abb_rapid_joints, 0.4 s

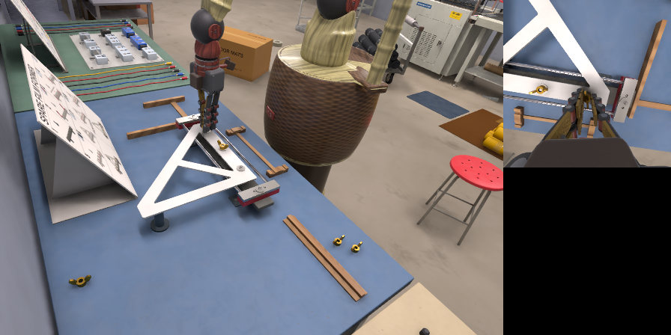R joints -11 10 46 103 0 22 -13, 460 83 94, -1 0 -100, 40 -92 0, 14. Torso joints 318. Base. Camera 702 879 605, -36 -69 -63, -92 38 11
MoveAbsJ [-10.8,9.8,45.6,103.0,0.1,22.2,-12.7], vmax, fine, tool0;
g_MoveTo 14.3;
Set_torso [318.0];
Set_base [0.0,0.0,0.0];

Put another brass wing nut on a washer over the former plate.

MoveAbsJ [-10.9,9.8,45.5,102.9,-0.1,22.3,-12.5], vmax, fine, tool0;
g_MoveTo 26.5;
Set_base [0.0,0.1,0.0];
